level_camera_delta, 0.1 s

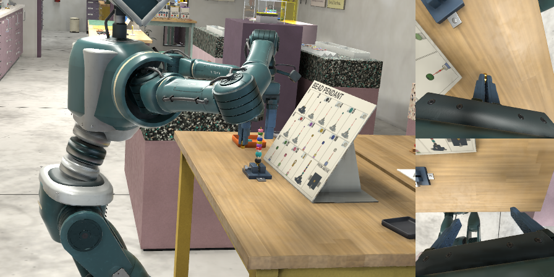R 142 329 1520, 0 100 -1, 40 -1 -92, 110. L 145 474 1991, 0 100 -1, -85 1 52, 4. Base. Camera 1383, 1 23 97, 100 -6 0

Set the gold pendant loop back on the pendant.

R500500500 L506455467500483500496 B500500500
